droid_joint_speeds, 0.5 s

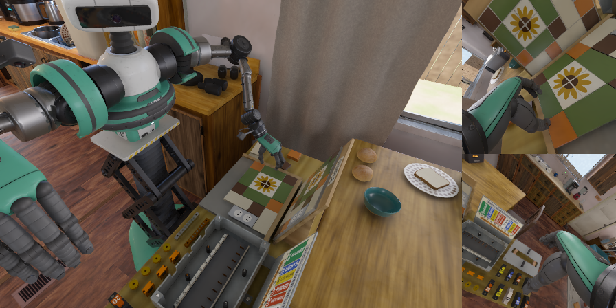R joints -5 94 48 103 93 -91 16, 408 -435 1291, 0 0 -100, 100 0 0, 96, tips 15 -12 123, 21 106 124, 4 106 125, -13 107 122, -28 104 102. L joints 81 74 -116 120 17 -43 83, 437 268 852, 8 0 -100, -100 4 -8, 57, tips 15 -11 124, 24 -82 126, 6 -83 125, -10 -41 66, -21 -39 59. Torso joints 323. Base. Camera 680 -458 1556, -39 64 -66, 85 53 2

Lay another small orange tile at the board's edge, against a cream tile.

[0.00, 0.00, 0.00, 0.00, 0.00, 0.00, 0.00, 0.00, 0.000, 0.000, 0.000, 0.000, 0.000, 0.000, 0.000, 0.000, 0.000, 0.000, 0.000, 0.000, 0.000, 0.000, 0.000, 0.18, 0.11, -0.05, -0.59, 0.95, 0.52, -1.05, 0.40, 0.000, 0.000, 0.000, 0.000, 0.000, 0.000, 0.000, 0.000, 0.000, 0.000, 0.000, 0.000, 0.000, 0.000, 0.000, 0.000, 0.000, 0.000, 0.000]
